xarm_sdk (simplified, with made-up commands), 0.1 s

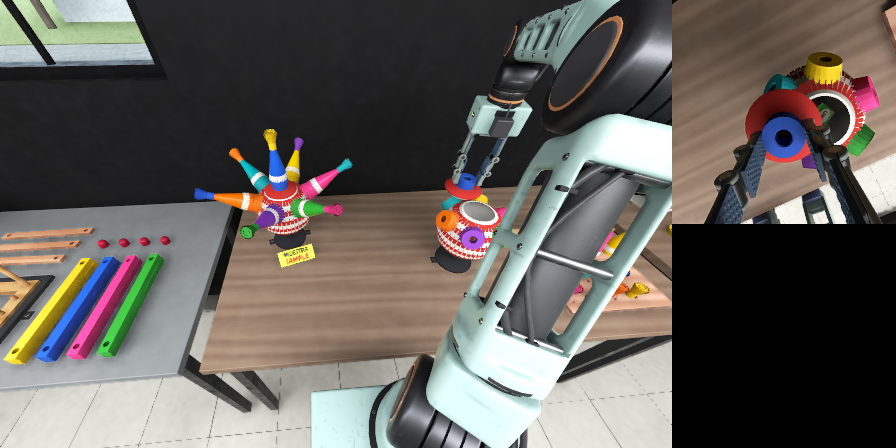R 510 -251 293, 1 0 -100, -23 -97 -1, 44. Base. Camera 0 129 661, 70 -5 -71, -7 -100 0
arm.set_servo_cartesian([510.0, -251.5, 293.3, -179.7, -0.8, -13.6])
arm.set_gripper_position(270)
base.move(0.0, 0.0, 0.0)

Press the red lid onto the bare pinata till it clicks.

arm.set_servo_cartesian([481.1, -289.4, 286.3, -179.8, -0.3, -19.1])
arm.set_gripper_position(248)
base.move(-0.2, 0.1, 0.0)
